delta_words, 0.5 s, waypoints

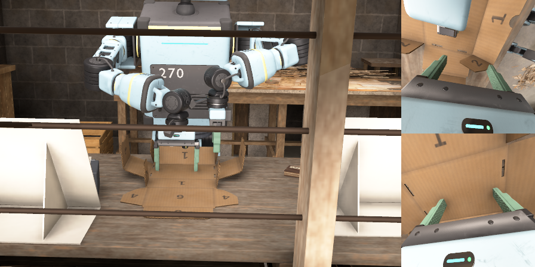R -67 476 1393, 0 100 0, -100 0 0, 109. L 55 412 1438, 0 100 3, -1 -3 100, 93. Base. Camera 491, 0 26 97, 100 -1 0

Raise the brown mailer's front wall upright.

R left 1 down 19 away 1 tipaway 1 tipleft 1 open 1 L right 2 down 4 near 52 tipnear 1 close 1 B500500500
